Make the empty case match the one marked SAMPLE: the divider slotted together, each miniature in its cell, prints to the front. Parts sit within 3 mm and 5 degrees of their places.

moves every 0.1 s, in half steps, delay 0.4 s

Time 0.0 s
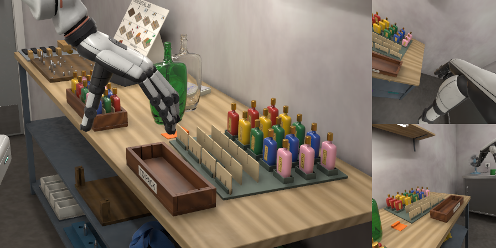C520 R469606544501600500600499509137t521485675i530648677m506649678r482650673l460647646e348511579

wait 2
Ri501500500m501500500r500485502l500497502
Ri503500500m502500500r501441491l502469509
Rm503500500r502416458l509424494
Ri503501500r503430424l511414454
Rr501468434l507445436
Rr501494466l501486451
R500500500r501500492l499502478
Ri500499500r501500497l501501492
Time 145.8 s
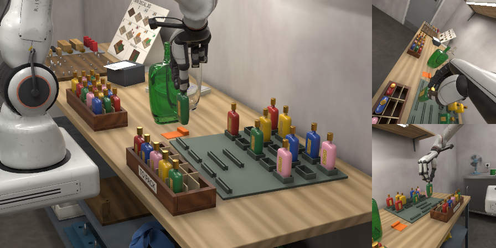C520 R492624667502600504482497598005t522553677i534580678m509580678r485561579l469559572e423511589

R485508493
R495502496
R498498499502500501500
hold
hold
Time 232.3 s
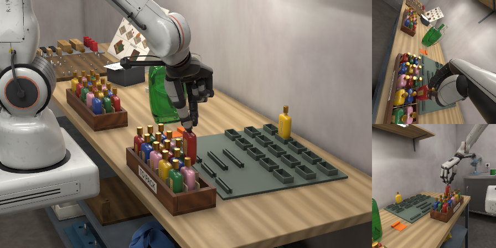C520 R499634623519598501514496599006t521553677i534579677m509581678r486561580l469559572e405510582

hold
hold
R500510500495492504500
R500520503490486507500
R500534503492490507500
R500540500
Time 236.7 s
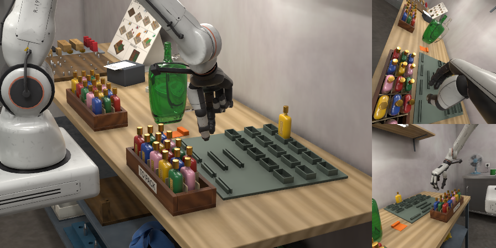C520 R511645637512599497511501599025t521544677i533590678m509590677r486557589l469556581e432513588

R577496584504512501500
R576494585504512501500
R576494585504510501500
R576494585504510501500
R575494583504510501500
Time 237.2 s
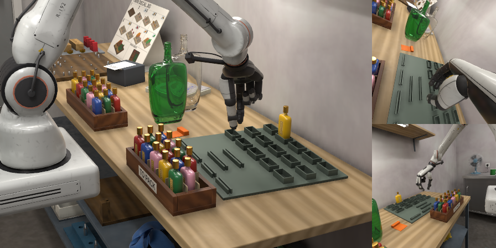C520 R533646662506600497521502598025t521543677i533590678m509590677r486557593l470555584e450521598

R577492584504512501500
R574492584503510500500
R569494578504508498500
R563496573504506498500
R554498558504506498500
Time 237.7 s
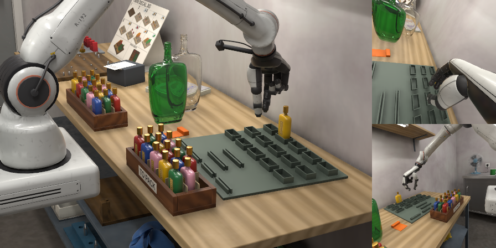C520 R551645683502600498529502596025t521543677i533590678m509590677r486557593l470555585e465535610

R542500547
R525500529
R512500514
R505500504
hold
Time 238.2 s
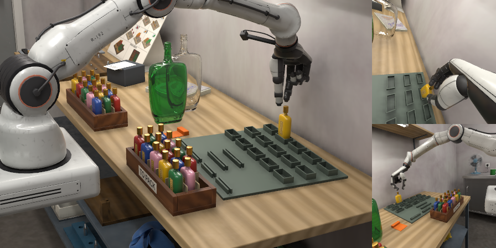C520 R571644705499600498536502593025t521543677i533590678m509590677r486557593l470555585e477557622

hold
hold
hold
hold
hold
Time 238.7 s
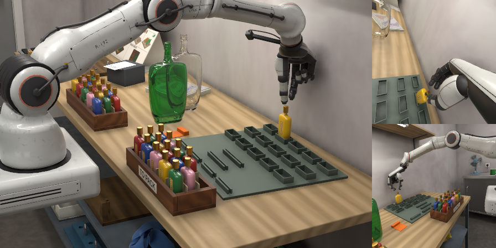C520 R574644710500600499537501593025t521543677i533590678m509590677r486557593l470555585e480564624

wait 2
R500514497t501503500i500498500m500498500
R501532496t501505500i500496500m500496500
R500538497502500501500
R500528497t500504500i500496500m500496500
R498516496t500504500i500496500m500496500
R497510498t500504500i500496500
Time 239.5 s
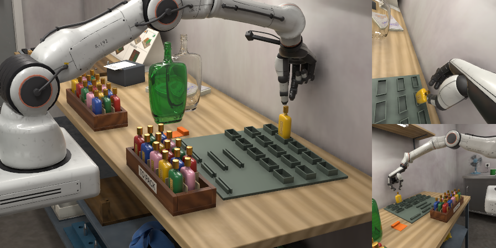C520 R575645710500600500537500593025t521544677i533589678m509590677r486557593l470555585e480564624

Rt500504500i500496500m500496500
Rt500504500i500496500m500496500
Rt500499500i500495500m500496500
Rt500502499i500499500m501500500
Rt500507498i499499499m500499499r500500499l500500499
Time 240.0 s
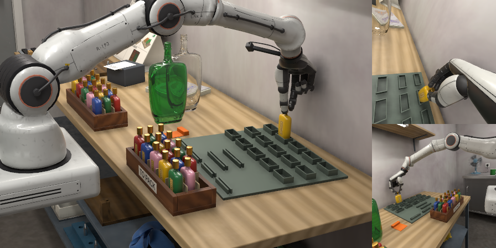C520 R575653709500600500537500593011t522551677i534583678m509583677r486557593l470555585e481567624

Rt501513496i499498498m500498498r500500496l501500496
Rt501513496i499496498m499496498l501501496
Rt501511497i499495498m500495498r500500496l501501496
Rr500500496l501501496
Rt501509497r500500496
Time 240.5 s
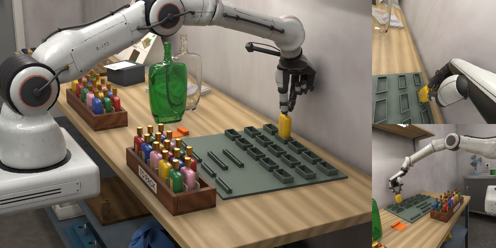C520 R575653710500600500537500593008t522552677i534580678m509581678r486557593l470555584e481567624

Rr500501496l500501497
Rr500501496l500501497
hold
R500494497r499501496l500501497
R498476496
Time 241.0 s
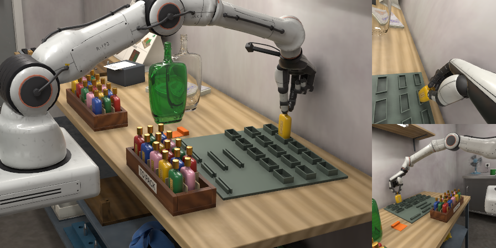C520 R575653710500600500537500593006t522554676i534581678m509581678r486557587l470556578e481567624

R493458490
R478458466r500502498l500501499
R462470441
R451480422500498500500
R444484412
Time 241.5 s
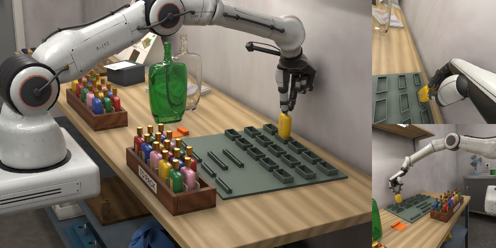C520 R575651709500600500537500593006t522554676i534581678m509581677r486558581l469558574e481566624

R440488404500498500500
R435490400500496503500
R435492400500496503500
R440492404
R437492401499496502500
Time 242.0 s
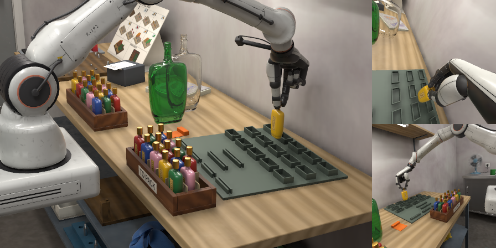C520 R565644694501600501536499593006t522554676i534581678m509581678r486560580l469559573e472544615

R436490403
R436490406500496503500
R436488406499496504500
R436488406499496504500
R436488406500496503500
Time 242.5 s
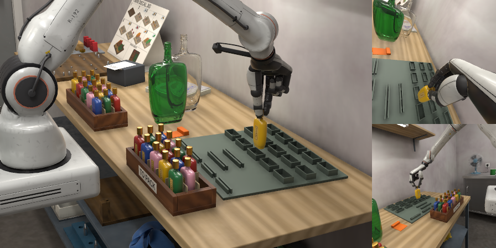C520 R549642667503600503534496594006t522554676i534581678m509581678r486560580l469559572e458527600

R435486407499496502500
R434484409498496503500
R432482411499496504500
R431482409499496504500m499494497r499501500
R433484416
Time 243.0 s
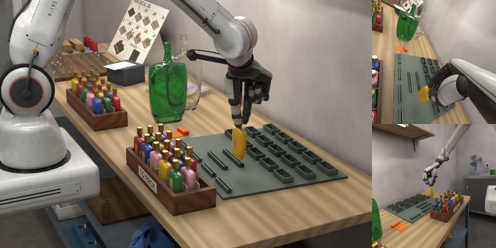C520 R532640642503600505532495595006t522554676i534581678m509581678r486560580l469559572e443517589

R437486424498498503500
R451490442
R466496462498498503500
R485500481
R493500492
